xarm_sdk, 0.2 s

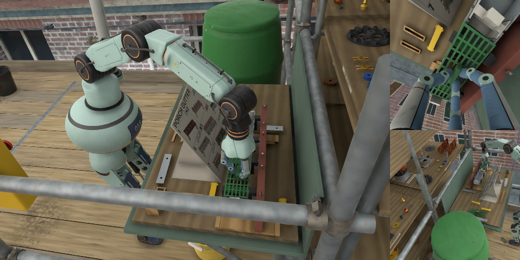R 569 -338 181, 0 0 -100, 100 0 0, 15, tips 0 -13 148, 14 10 147, -14 10 147. Base. Camera 622 -947 879, -21 73 -65, 98 18 -11
arm.set_servo_cartesian([569.4, -337.9, 181.3, -179.9, 0.2, 89.7])
arm.set_gripper_position(90)
arm.move_thumb(0.0, -12.7, 148.0)
arm.move_index(13.7, 10.1, 147.3)
arm.move_middle(-13.8, 9.8, 147.2)
base.move(0.0, 0.0, 0.0)

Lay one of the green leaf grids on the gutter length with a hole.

arm.set_servo_cartesian([570.0, -337.2, 178.3, -179.4, 0.3, 89.7])
arm.set_gripper_position(1)
arm.move_thumb(0.0, 1.7, 140.7)
arm.move_index(9.9, 0.3, 143.8)
arm.move_middle(-9.3, 0.0, 143.4)
base.move(0.0, 0.2, 0.0)
